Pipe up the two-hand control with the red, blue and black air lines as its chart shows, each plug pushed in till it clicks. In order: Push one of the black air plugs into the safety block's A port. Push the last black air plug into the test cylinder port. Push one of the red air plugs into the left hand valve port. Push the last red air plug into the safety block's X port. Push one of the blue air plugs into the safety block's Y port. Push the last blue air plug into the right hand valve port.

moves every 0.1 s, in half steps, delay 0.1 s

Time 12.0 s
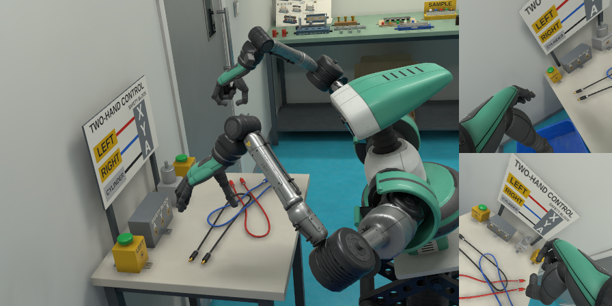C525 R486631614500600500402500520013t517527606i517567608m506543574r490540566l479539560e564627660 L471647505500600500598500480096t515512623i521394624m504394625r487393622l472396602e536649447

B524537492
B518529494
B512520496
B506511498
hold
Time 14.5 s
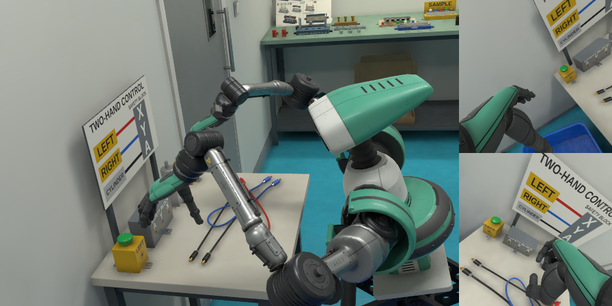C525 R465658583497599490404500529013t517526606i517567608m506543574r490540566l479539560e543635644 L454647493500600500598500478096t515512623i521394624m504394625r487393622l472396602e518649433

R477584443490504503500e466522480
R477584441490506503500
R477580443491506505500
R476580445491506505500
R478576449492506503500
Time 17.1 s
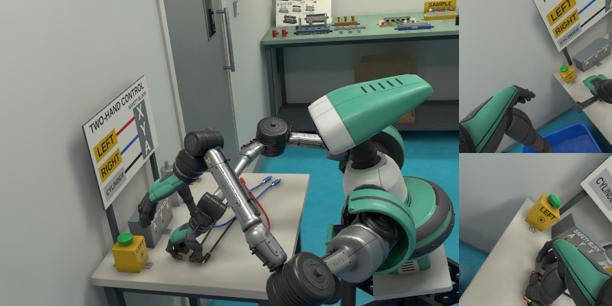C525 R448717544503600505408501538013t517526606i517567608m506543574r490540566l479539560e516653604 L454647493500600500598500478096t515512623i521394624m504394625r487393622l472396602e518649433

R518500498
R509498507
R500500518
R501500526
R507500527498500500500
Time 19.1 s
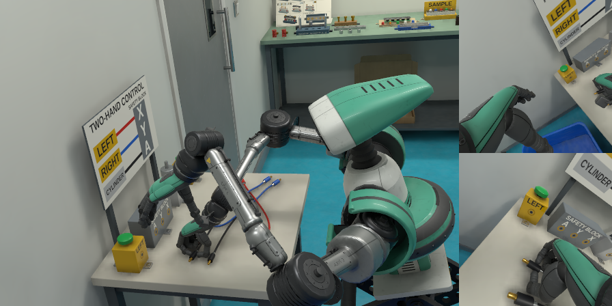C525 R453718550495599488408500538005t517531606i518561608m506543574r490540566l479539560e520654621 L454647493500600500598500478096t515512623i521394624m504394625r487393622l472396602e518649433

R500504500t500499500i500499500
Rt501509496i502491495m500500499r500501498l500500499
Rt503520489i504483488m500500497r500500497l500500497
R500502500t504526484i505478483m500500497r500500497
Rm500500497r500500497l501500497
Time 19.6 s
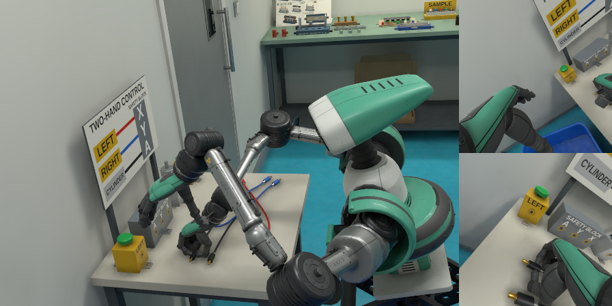C525 R453718550495599488408500538001t517534605i519557606m506543572r490540564l479539558e520654620 L454647493500600500598500478096t515512623i521394624m504394625r487393622l472396602e518649433

Rt504525485i505477484m500500497r500500497
Rm500500497r500500497l501500498
Rm500500497r500500497l500500498
R500500500
R500496500t504524484m500500497r500501497l500500498
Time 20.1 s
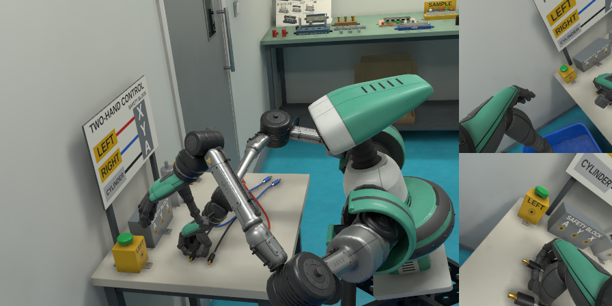C525 R453718550495599488408500538000t517535605i519558607m506543568r491540560l479539554e520654620 L454647493500600500598500478096t515512623i521394624m504394625r487393622l472396602e518649433

R502490502
R502482504500504498500
R503478506498510496500m500501498r499501499l500501499
R501476506497516494500
R501478508497520492500
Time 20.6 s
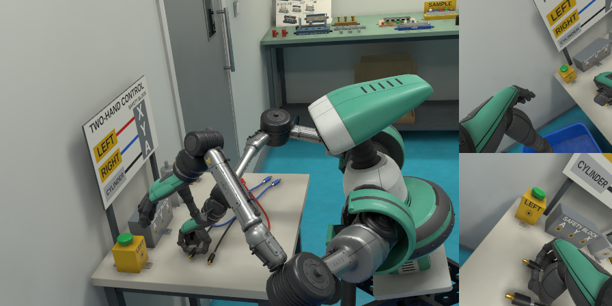C525 R453715551497599488409502541000t517535605i519558607m506544564r490541557l479540552e520652620 L454647493500600500598500478096t515512623i521394624m504394625r487393622l472396602e518649433

R501482508495526489500i506476482m500501499r500502499l500501499
R503486508493530489500
R501490508493532489500
R501490510493532487500
R501490510491534487500
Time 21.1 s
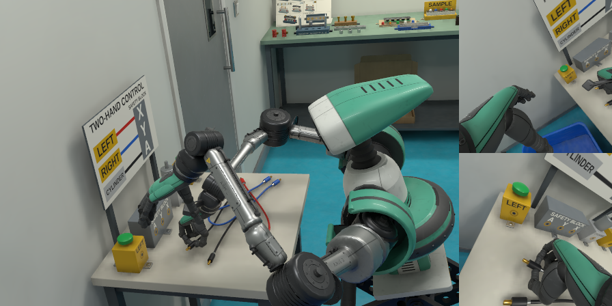C525 R454711553502599483422512562001t517535605i518558607m506545562r490543556l478541551e519651617 L454647493500600500598500478096t515512623i521394624m504394625r487393622l472396602e518649433

R501492508491534489500
R501492508491532491500
R501490508489532491500
R501492508489534491500
R501494510489534493500
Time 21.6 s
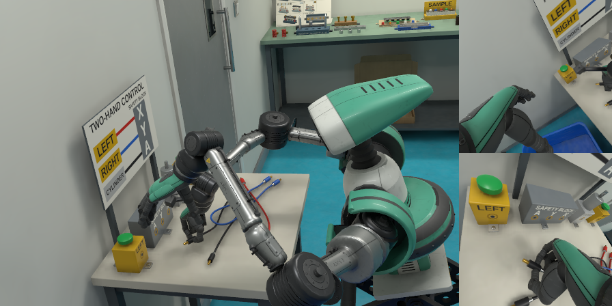C525 R454708555506596473446526580001t517535605i518558607m506545562r490543556l478541551e518652615 L454647493500600500598500478096t515512623i521394624m504394625r487393622l472396602e518649433

R501494510489534493500
R501496510487532494500
R501500510487532494500
R501502512487534494500
R501502510486534496500e503502510
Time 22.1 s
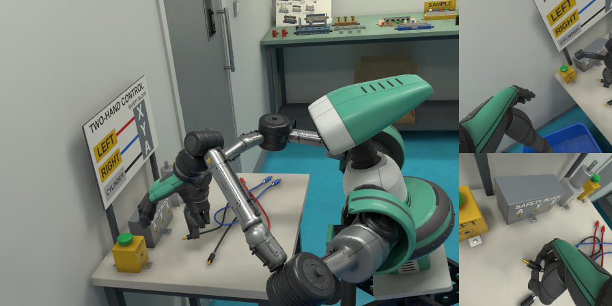C525 R454707557502592461475538589001t517535605i518558607m506545562r490543556l478541551e518654615 L454647493500600500598500478096t515512623i521394624m504394625r487393622l472396602e518649433

R501504510486534498500
R501504512484532498500
R503504510484532498500
R503504510486532498500
R501502508488530501500
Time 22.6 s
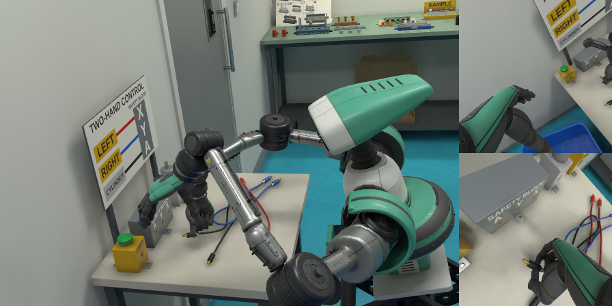C525 R453708560491586450505551586001t517535605i518558607m506545562r490543556l478541551e519656619 L454647493500600500598500478096t515512623i521394624m504394625r487393622l472396602e518649433

R499502508490526501500
R501502506490520501500
R501502506494514501500
R502500504496508502500
hold
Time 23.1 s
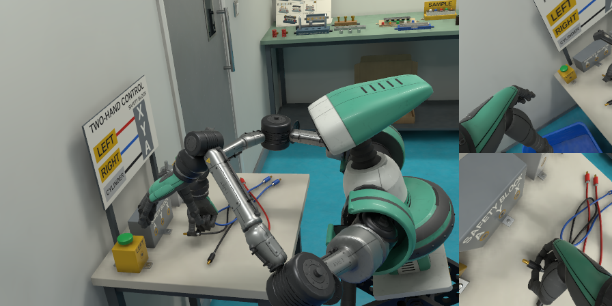C525 R453709561479581445522558578001t517535605i518558607m506545562r490543556l478541551e520658624 L454647493500600500598500478096t515512623i521394624m504394625r487393622l472396602e518649433

hold
hold
R488500503500502500500
R473498507500504500500
R452498512500504498500
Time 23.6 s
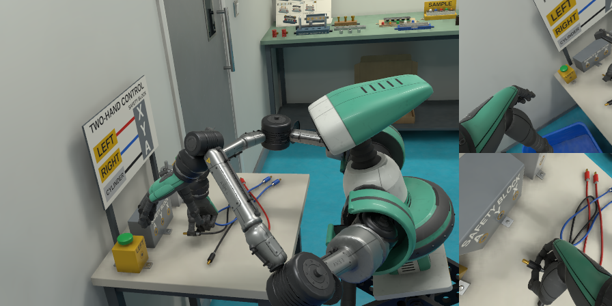C525 R452709562478580445524559577001t517535605i518558607m506545562r490543556l478541551e520658624 L454647493500600500598500478096t515512623i521394624m504394625r487393622l472396602e518649433

R438498517500506498500
R436500517
R446498516502504500500
R465498510
R481498506
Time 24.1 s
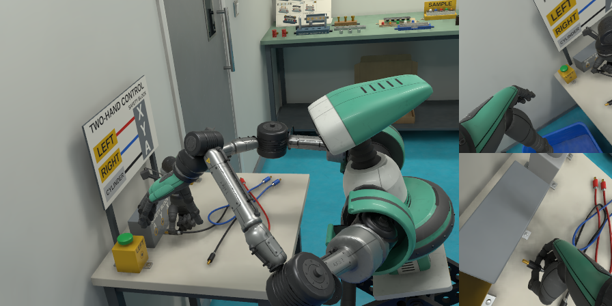C525 R437709565477581446528559576001t517535605i518558607m506545562r490543556l478541551e516659611 L454647493500600500598500478096t515512623i521394624m504394625r487393622l472396602e518649433

R492500503
hold
hold
hold
R498498500498500498500
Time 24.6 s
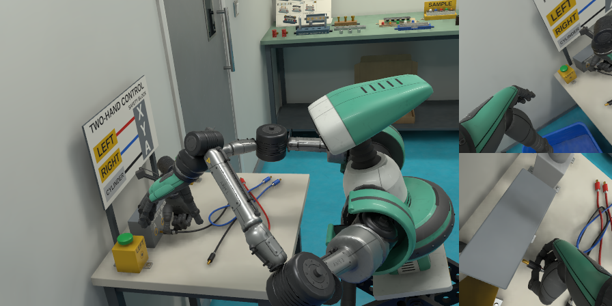C525 R434709566477581447528558576001t517535605i518558607m506545562r490543556l478541551e515659608 L454647493500600500598500478096t515512623i521394624m504394625r487393622l472396602e518649433

R496498502
R492498501498500496500
R490498503498500496500
R490498501
R490498503
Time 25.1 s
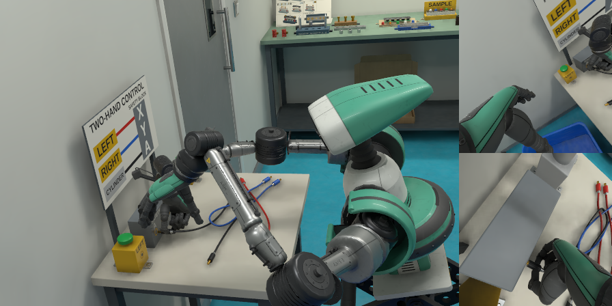C525 R432709566479581445529559576001t517535605i518558607m506545562r490543556l478541551e515660603 L454647493500600500598500478096t515512623i521394624m504394625r487393622l472396602e518649433

R490498503500502500500
R492500501
R494500501500502500500
R494498501
R496498502502502500500
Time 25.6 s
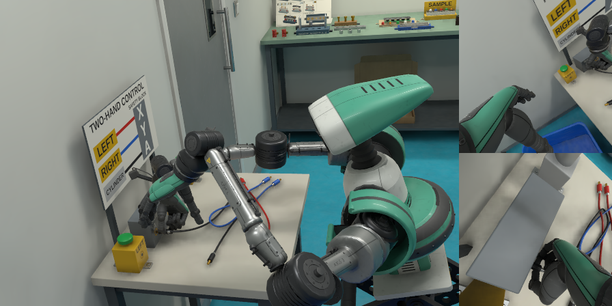C525 R430709567479581445530559575001t517536605i518558607m506545562r490543556l478541551e514660597 L454647493500600500598500478096t515512623i521394624m504394625r487393622l472396602e518649433

hold
R498500502
hold
hold
R496498502500502502500
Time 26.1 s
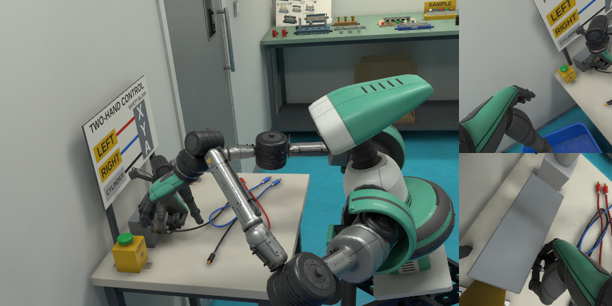C525 R430709567479581446531558575001t516536605i518558607m506545562r490543556l478541551e514660596 L455647493500600500598500478096t515512623i521394624m504394625r487393622l472396602e518649433

R494498501
R490498503502502504500
R486500502502502504500
R483498504
R485496506e505504424
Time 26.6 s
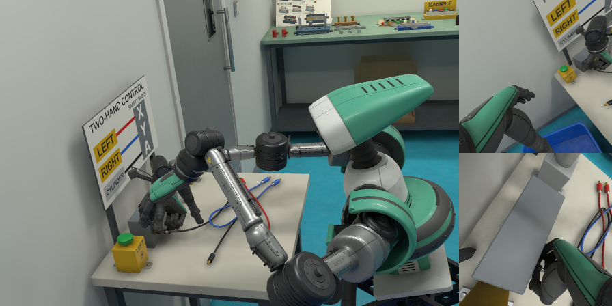C525 R428709567476581447531558575001t516536605i518558607m506545562r490543556l478541551e514660594 L455647493500600500598500478096t515512623i521394624m504394625r487393622l472396602e518649433

Re506500446
hold
R491498507502500502500
hold
hold
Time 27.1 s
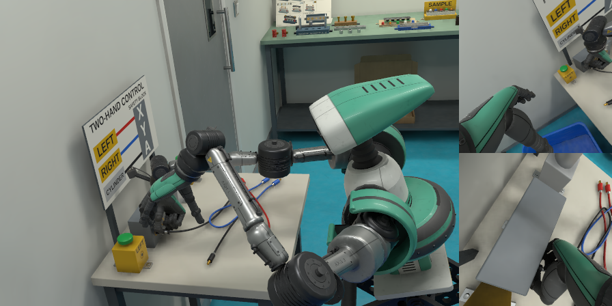C525 R427709567475581447531558575000t514537604i518559608m506545562r490543556l478541551e515661584 L455647493500600500598500478096t515512623i521394624m504394625r487393622l472396602e518649433

hold
R498498502e497496540
R504498502
R512500501
R516500500
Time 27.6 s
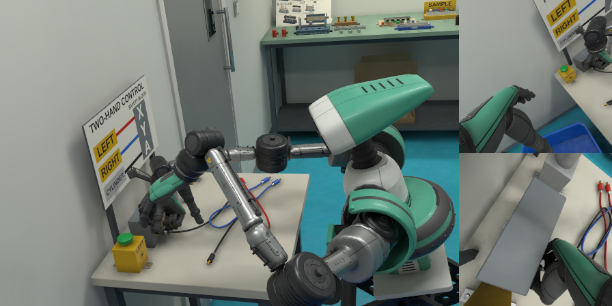C525 R427709567475581447531558575000t515537604i518559608m506545562r490543556l478541551e514660592 L454647493500600500598500478096t515512623i521394624m504394625r487393622l472396602e518649433

R516500498
R514500498
R508500499
R502500500
R492498503
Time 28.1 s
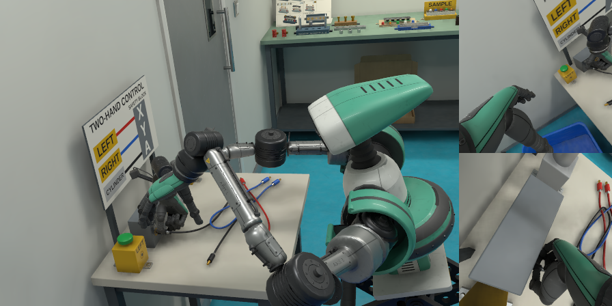C525 R429709567475581447530558575000t516536604i518558608m506545562r490543556l478541551e514660599 L454647493500600500598500478096t515512623i521394624m504394625r487393622l472396602e518649433

R487500505
R485500504
R487498505
R489498505
hold
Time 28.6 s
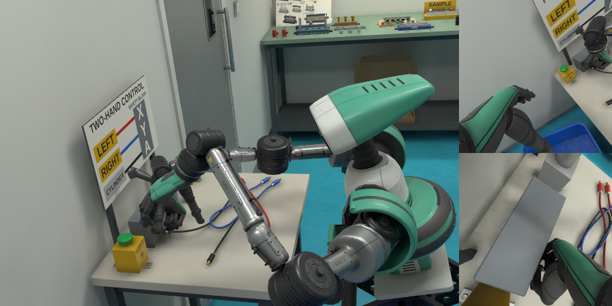C525 R428709567476581447531558575000t514537604i518559608m506545562r490543556l478541551e515661590 L455647493500600500598500478096t515512623i521394624m504394625r487393622l472396602e518649433

hold
R498498504
hold
hold
R500498502
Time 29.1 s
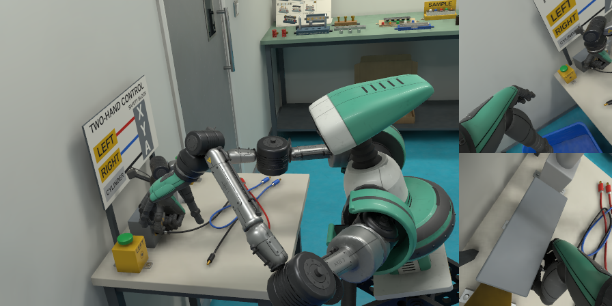C525 R427710567476581447531558575000t514537604i518559608m506545562r490543556l478541551e515661588 L455647493500600500598500478096t515512623i521394624m504394625r487393622l472396602e518649433

R504496502
R510496499
R516494498
R516494498
R514494498
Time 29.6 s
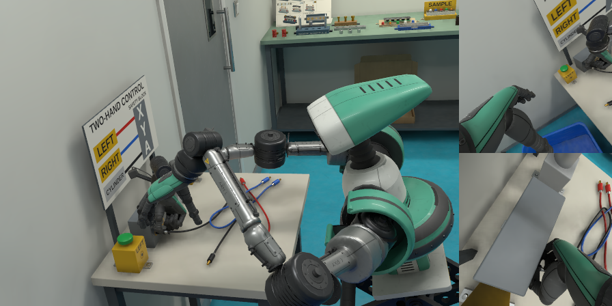C525 R428709567475581447530558575001t516536605i518558608m506545562r490543556l478541551e514660598 L454647493501600500598499478096t515512623i521394624m504394625r487393622l472396602e518649433

R508494499
R504494500
R498494502
R492494503t504524484
R489494505
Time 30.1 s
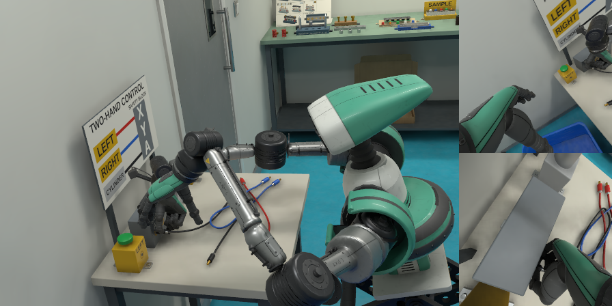C525 R428709567476581447531558575000t515536604i518558608m506545562r490543556l478541551e514660596 L454647493500600500598500478096t515512623i521394624m504394625r487393622l472396602e518649433

R491494505
hold
R493494505
hold
hold
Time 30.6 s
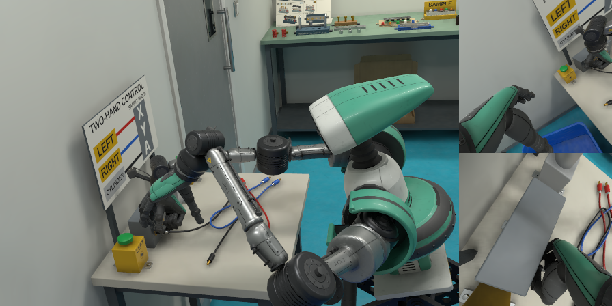C525 R428709567476581447531558575000t513537604i518559608m506545562r490543556l478541551e515661589 L455647493500600500598500478096t515512623i521394624m504394625r487393622l472396602e518649433

R500498502t506518490i505479486
R508500499t502506497i502492496
R510500499t499500500i500499500
Rt499499500i500501500
Rt499499499i499501499
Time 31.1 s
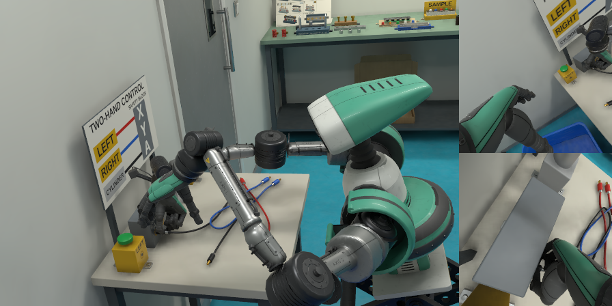C525 R428709567475581447531558575002t514535605i518560609m506545562r490543556l478541551e514660597 L454647493500600500598500478096t515512623i521394624m504394625r487393622l472396602e518649433

Rt499498499i499502499
R504498498t500495500i499505499m500499502r500499501l500499501
Rt502494501i499505499m500499506r500499502l501498503
R502498500500500502500t503496501r500498506l501498505
R502498500501500506500t503498501i500501500m500500506r500499504
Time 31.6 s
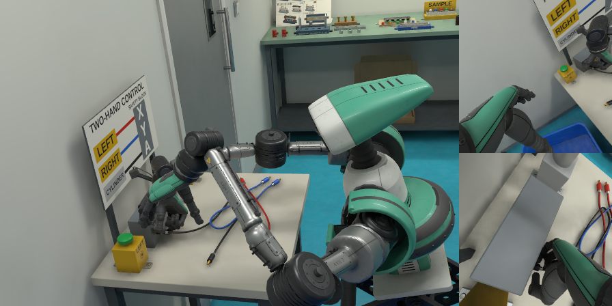C525 R429709567475581447531558575011t514529605i517566608m506544567r490542558l479540553e514660598 L454647493500600500598500478096t515512623i521394624m504394625r487393622l472396602e518649433

R506500503506498515500i500499500m500500506
R510500503507498523500r500500502l500500502
R510500501505498523500m500500503
R508500501504498517500r500500502l500500502
R504500498501498508500r500500502
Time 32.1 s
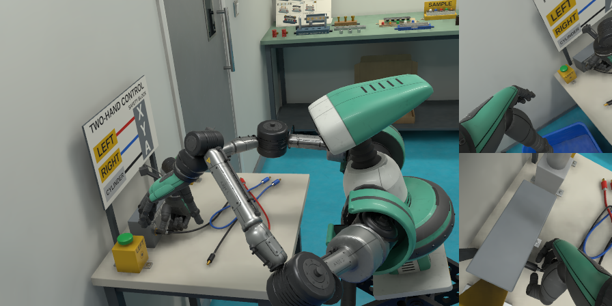C525 R430709568463578450520559578011t517528606i517566608m506544574r490541563l478539557e516658612 L454647493500600500598500478096t515512623i521394624m504394625r487393622l472396602e518649433

Rr500500502l500500502
Rr500500502
Rt501502500i501497500r500499502
Rt501505500i501495500
Ri501495500
Ri500495500
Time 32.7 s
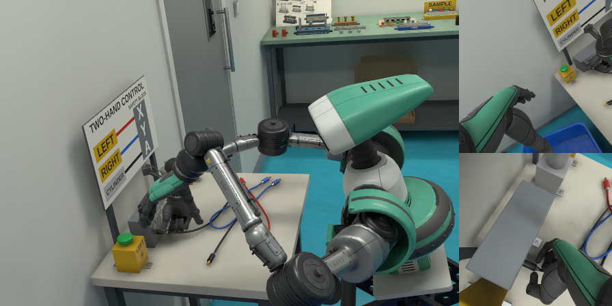C525 R430709567462578450519559578008t517530606i518563608m506544574r490540566l478539560e517658615 L454647493500600500598500478096t515512623i521394624m504394625r487393622l472396602e518649433

Ri500495500
Rt500496500i500497500
Rt501507496i502491495m500500499r500500498l501500499
Rt502519490i504482487m500500497r500500497l501500497
Rt503526484i505478481r500500497
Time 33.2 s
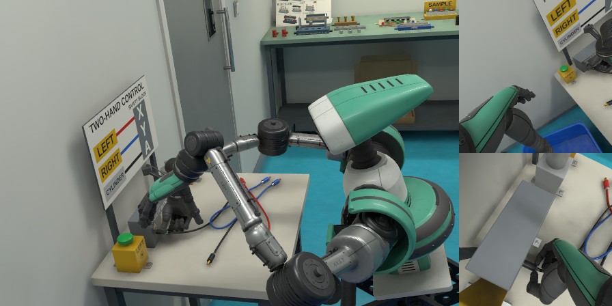C525 R430709568462578450519559578004t518532605i519558608m506544574r490540566l479539559e517658615 L454647493500600500598500478096t515512623i521394624m504394625r487393622l472396602e518649433

Ri505478483m500500497r500500497l501500497
Rt504526483i506476482m500500497r500500497
Rm500500497r500500497l501501498
Rm500500497r500500497l500500498
Rm500500497l500500498
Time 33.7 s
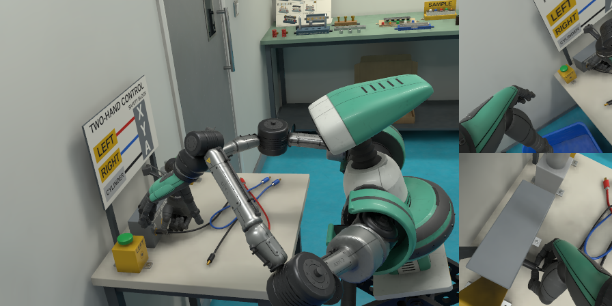C525 R431709567462578450518559578000t517536606i518557608m506544569r491540561l479539555e517658615 L454647493500600500598500478096t515512623i521394624m504394625r487393622l472396602e518649433

Rt504524482i506475481m500500497r500501497l500500498
hold
Rm500500497l500501499
Rm500501498r499501499l500501499
hold
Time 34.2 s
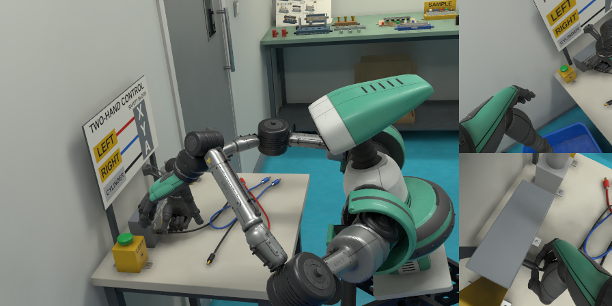C525 R431709567462578450518559578000t518536606i518557608m506544564r491541557l479540552e517658615 L454647493500600500598500478096t515512623i521394624m504394625r487393622l472396602e518649433

hold
R498500502500502498500r500501499l500501499
R498498502498506496500
R498498502498506496500
R496500502
R494500503
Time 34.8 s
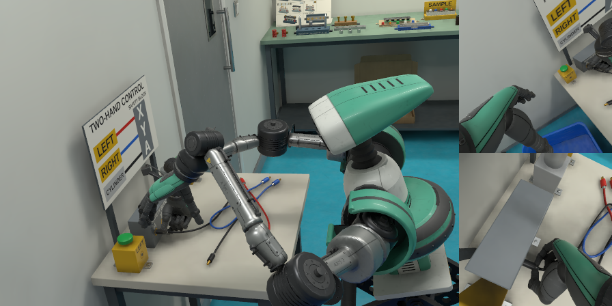C525 R431709567462578451522559578000t518536606i518558608m506545563r490542556l478541551e517658613 L454647493500600500598500478096t515512623i521394624m504394625r487393622l472396602e518649433

R489500505
R483500506
R479500508
R481498508
R481500508
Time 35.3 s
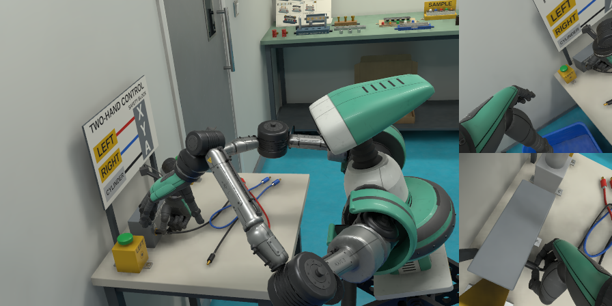C525 R430709567462578451522559578000t516536606i518558608m506545563r490542556l478541551e516658611 L455647493500600500598500478096t515512623i521394624m504394625r487393622l472396602e518649433

hold
R483500508
hold
hold
R496500504500500500500t503513493i503485492
R506500499t501500500i500499500
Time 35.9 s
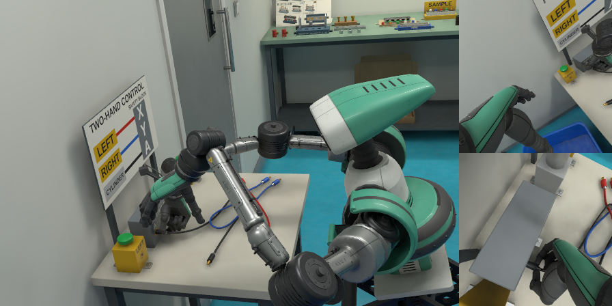C525 R429709567462578451522559577000t515536606i518558608m506545563r490542556l478541551e516659610 L455646493500600500598500478096t515512623i521394624m504394625r487393622l472396602e518649433

R508500497t500499500i500501500
Rt500499500i500502500
Rt500498500i500502500
R502498498t500497500i500502500
R504494502t500492501i499508499m500499504r500500503l500500502
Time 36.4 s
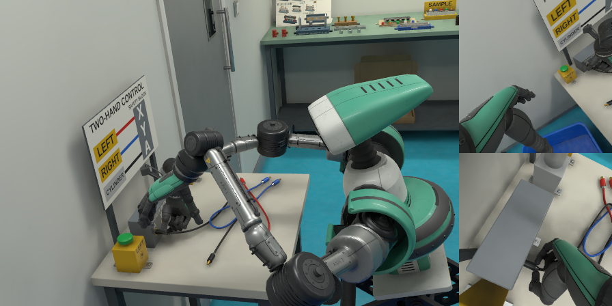C525 R430709567462578451522559577004t515533606i518560608m506545563r490542556l478541551e516658613 L454647493500600500598500478096t515512623i521394624m504394625r487393622l472396602e518649433

R507490507t501494501i499507499m500498507r500499503l500499503
R511484507500498500500t502496500i499504500m500498507r500498507l501498506
R515480508502494498500m500500506r500499505
R519474506504488498500m500501504r500500504l500500503
R522472503506484499500m500501503r500500502l500500502
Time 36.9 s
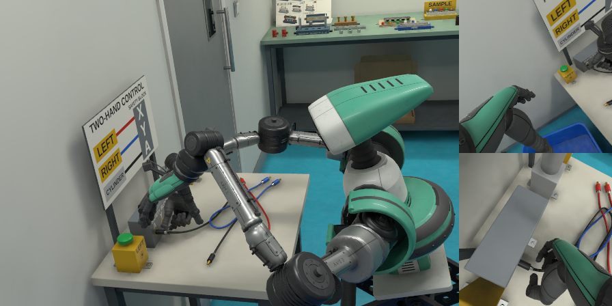C525 R433705569464579451520558579013t517527606i517567608m506543572r490540563l479539557e518656616 L454647493500600500598500478096t515512623i521394624m504394625r487393622l472396602e518649433

R525474495510476497500r500500502l500500502
R525478489512470497500r500500502
R526478485514468500500
R526480485516466500500
R526480483516464502500
